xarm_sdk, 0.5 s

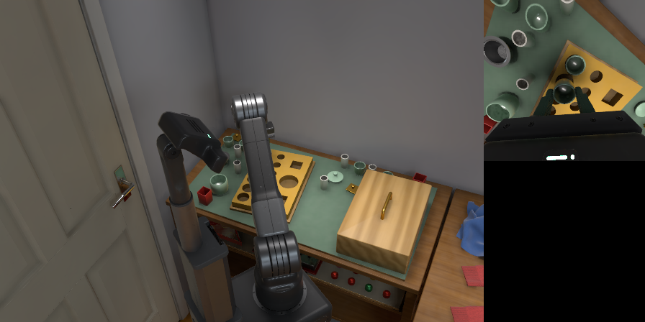R 351 594 115, 0 0 -100, 95 -31 0, 43. Base. Camera -374 -778 1445, 31 68 -66, 87 -49 -9
arm.set_servo_cartesian([350.6, 594.3, 115.3, -179.9, 0.1, 72.0])
arm.set_gripper_position(332)
base.move(0.0, 0.0, 0.0)

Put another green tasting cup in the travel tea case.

arm.set_servo_cartesian([350.3, 593.2, 96.0, -179.9, 0.1, 72.0])
arm.set_gripper_position(286)
base.move(0.2, 0.0, 0.0)
